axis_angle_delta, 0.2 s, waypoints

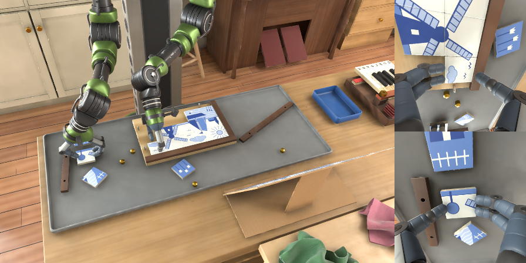R 474 -406 779, 0 1 -100, 2 100 1, 45, tips 0 -30 129, 12 32 131, -12 32 131. L 523 -164 803, 19 0 -98, 98 0 19, 51, tips 0 35 132, 12 -33 132, -12 -33 133. Base. Camera 1275 -333 1704, -63 26 -73, 35 94 4

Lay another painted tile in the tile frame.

right position: -0.1 0.0 1.8; gripper: 3.0; thumb: 0.0 0.7 -0.3; index: 0.0 -0.6 -0.2; middle: 0.0 -0.6 -0.2
left position: -0.3 -0.1 1.8; rotation: 0.59 -0.66 -0.46 0.1; thumb: 0.0 0.0 0.0; index: 0.0 0.0 0.0; middle: 0.0 0.0 0.0
base: 0.0 0.0 0.0
